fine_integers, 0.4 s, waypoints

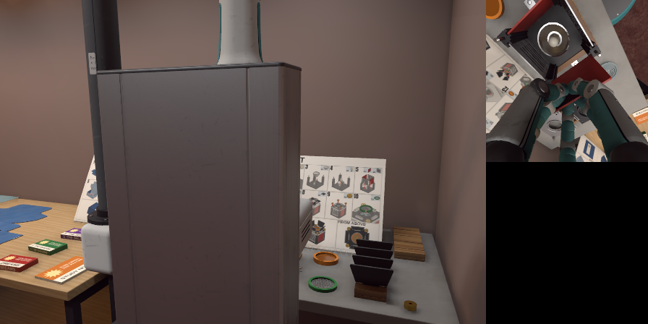R 396 124 1013, -3 0 -100, 1 100 0, 10, tips 0 -9 145, 11 -2 147, 8 13 147, -8 13 147, -11 -2 147. Base. Camera -557 -240 1262, 92 36 -17, 36 -93 -1
39584,12388,101348,-132,-31107,-49,962,0,-852,14483,1115,-237,14715,772,1271,14679,-766,1295,14672,-1085,-198,14735,0,0,0

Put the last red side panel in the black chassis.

39555,12474,100294,-107,-31092,-12,0,0,-596,14435,902,163,14526,499,695,14394,-495,781,14404,-761,292,14464,-3,-1,0
